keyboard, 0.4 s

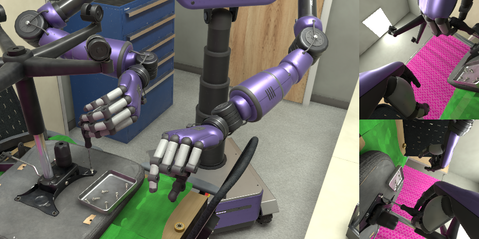R -276 683 1076, -84 26 -48, 49 -5 -87, 26, tips 27 56 218, 37 107 219, 7 108 219, -21 102 213, -48 106 191. L -25 759 866, -33 66 -68, 53 72 44, 45, tips 27 -33 218, 27 -132 220, 11 -76 130, -17 -70 116, -37 -68 104. Camera 1605, 1 52 86, 100 -2 0

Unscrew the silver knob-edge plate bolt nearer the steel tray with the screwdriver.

R> f3 e2 x15
